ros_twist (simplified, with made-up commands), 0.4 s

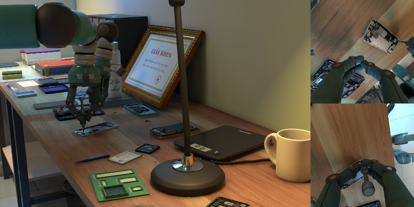R 506 -113 61, -9 -5 -99, -97 21 8, 3, tips 0 -10 145, 12 8 146, -12 12 145. L 581 20 56, -28 -12 -95, -70 -65 29, 0, tips 0 4 145, 12 -4 146, -12 -5 146. Base. Camera 172 -1256 391, 43 87 -25, 90 -45 -2

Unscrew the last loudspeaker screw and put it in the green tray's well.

right_twist: {linear: {x: 0.000, y: 0.008, z: 0.000}, angular: {x: 0.01, y: 0.00, z: 1.75}}
right_gripper: {position: 0.000}
right_thumb: {thumb_x: 0.000, thumb_y: 0.000, thumb_z: 0.000}
right_index: {index_x: 0.000, index_y: 0.000, index_z: 0.000}
right_middle: {middle_x: 0.000, middle_y: 0.000, middle_z: 0.000}
left_twist: {linear: {x: 0.000, y: 0.000, z: 0.000}, angular: {x: 0.00, y: 0.00, z: 0.00}}
left_gripper: {position: 0.000}
left_thumb: {thumb_x: 0.000, thumb_y: 0.000, thumb_z: 0.000}
left_index: {index_x: 0.000, index_y: 0.000, index_z: 0.000}
left_middle: {middle_x: 0.000, middle_y: 0.000, middle_z: 0.000}
cmd_vel: {linear: {x: 0.000, y: 0.000}, angular: {z: 0.000}}
